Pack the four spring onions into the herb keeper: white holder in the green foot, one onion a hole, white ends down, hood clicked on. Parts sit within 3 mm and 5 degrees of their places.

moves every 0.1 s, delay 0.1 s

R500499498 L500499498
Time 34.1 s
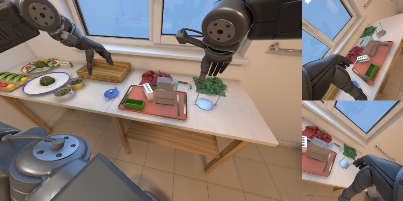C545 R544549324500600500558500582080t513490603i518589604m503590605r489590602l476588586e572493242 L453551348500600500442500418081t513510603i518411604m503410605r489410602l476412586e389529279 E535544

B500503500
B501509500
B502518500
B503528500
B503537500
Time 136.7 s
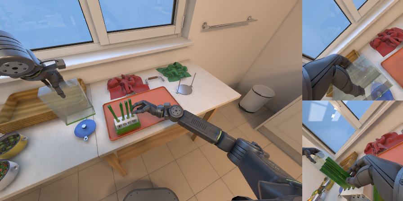C548 R480604330409503459459501591006t513529605i521547606m506548605r491536547l482535542e586606279 L417569329500600500547500412052t514498605i518434605m504433605r490434602l476435591e378524249 E497547

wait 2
Rt501506498i499497499m500498499
Rt499500500i499500500m500499500
Rt500499500i500501500m500501500
Rt500499500i500502500m500502500
Rt500498500i500502500m500503500
Rt500497500i500503500m500503500
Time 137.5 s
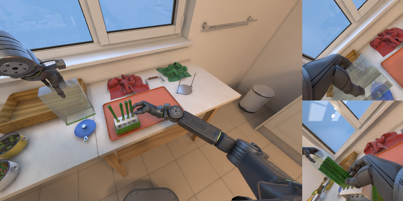C548 R480605330409503459459501591010t514527605i520550606m506550606r491536547l482535542e586606278 L417569329500600500547500412052t514498605i518434605m504433605r490434602l476435591e378524250 E497547

Rt499494500i500507500m500506500r500500502l500499503
Rt499496499i500506499r500499503
Rt499498499r500499506l501498505
Rl500500503 Lt499488500m499501500r500504499l501501500
Rt500501500l500500503
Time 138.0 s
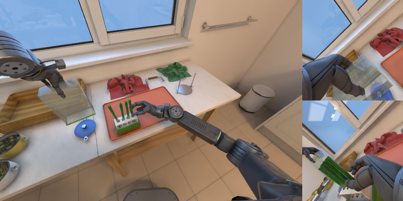C548 R480605330409503459459501591021t513522605i520556605m506556606r492535552l482533547e586606278 L417569329500600500547500412052t514498605i518434605m504433605r490434602l476435591e378524250 E497547

Rr500500502
R503500500i500499500
R506500502l501500501
R513499505501500498500r500499501
R521496508504499494500
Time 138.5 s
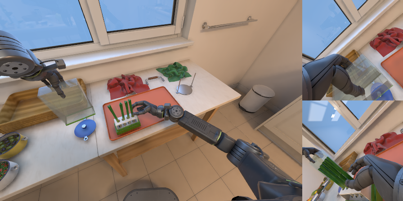C548 R481605330409503459459501591020t513523605i520556605m506556606r492534554l482533549e586606278 L417569329500600500547500412052t514498605i518434605m503433605r490435602l477435591e378524250 E497547

R525489510509498487500l500499501
R525479511515497479500
R521469509519495473500
R518461507521495469500
R514456505522494468500 Lt498488501
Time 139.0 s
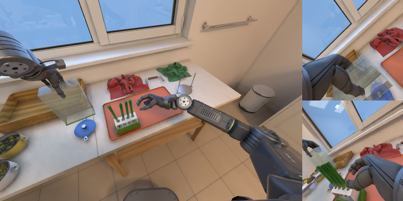C548 R489599334415532458455497589020t513523605i520556605m506556606r492534555l482533550e595593284 L417569329500600500547500412052t514498605i518434605m503433605r490435602l477435591e378524249 E497547

R510453503522494468500
R504453500522494468500
R498455497521494468500
R489459494521493468500
R480465491521492469500
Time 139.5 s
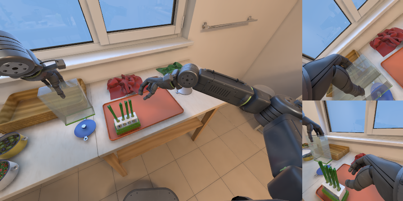C548 R492583335444577469445494583020t513523605i520556605m506556606r492534555l482532550e598567296 L417569329500600500547500412052t513498605i518434605m503433605r490434602l477435591e378524249 E497547

R469474488521491469500
R458485484521491470500e440454528
R453495483519492472500e437458523
R455503484517492477500 Lm501502500r500503500l499501500
R465506488513494482500
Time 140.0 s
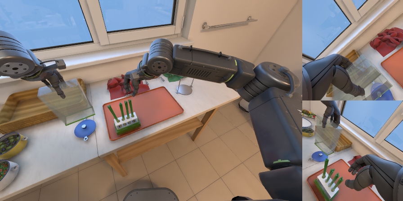C548 R479576331485598490433498575020t513523605i520556605m506556606r492534555l482532550e579547307 L417569329500600500547500412052t513498605i518434605m503433605r490434602l477435591e378524249 E497547

R478505492509495488500e466483505
R490503495506497493500e480487502
Re492491500
hold
R501499498500500500500
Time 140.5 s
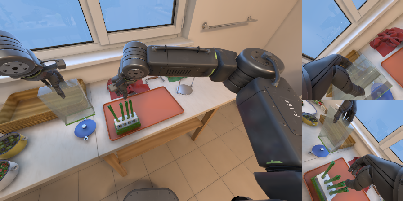C548 R472578329500600500429500571020t513523605i520556605m506556606r492534555l482532550e565539310 L417569329500600500547500412052t513498605i518434605m504433605r490434603l476434591e378524249 E497547

hold
R501499499
R501500499
R500503500
R500507501
R500509501
